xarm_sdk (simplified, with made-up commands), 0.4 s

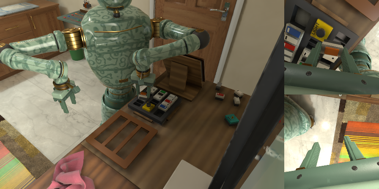R 381 -319 111, 0 0 -100, 83 -56 0, 57. L 415 47 119, 0 1 -100, -60 -80 -1, 45. Base. Camera 1133 -192 740, -73 24 -64, 31 95 -1
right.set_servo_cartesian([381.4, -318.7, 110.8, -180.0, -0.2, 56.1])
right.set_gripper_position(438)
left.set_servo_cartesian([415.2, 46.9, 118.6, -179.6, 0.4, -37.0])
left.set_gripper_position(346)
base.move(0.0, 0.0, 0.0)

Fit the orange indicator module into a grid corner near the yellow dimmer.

right.set_servo_cartesian([381.2, -318.4, 110.9, -179.9, -0.3, 56.2])
left.set_servo_cartesian([403.2, 15.6, 87.8, -179.9, -0.1, -54.4])
left.set_gripper_position(269)
